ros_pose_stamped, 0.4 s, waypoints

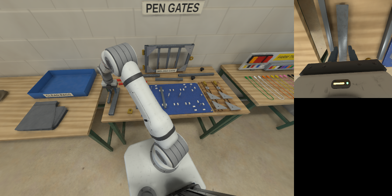R 627 223 88, 0 -1 -100, -25 -97 1, 33. Base. Camera -4 126 708, 60 -20 -78, -31 -95 0
pose: {position: {x: 0.6274, y: 0.2232, z: 0.0882}, orientation: {x: 0.992, y: -0.125, z: 0.001, w: 0.004}}
gripper: {position: 0.0328}
base: {forward: 0.0000, left: 0.0000, turn_left: 0.000}

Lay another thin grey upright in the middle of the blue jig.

pose: {position: {x: 0.6449, y: 0.2764, z: 0.0702}, orientation: {x: 0.992, y: -0.124, z: 0.000, w: 0.000}}
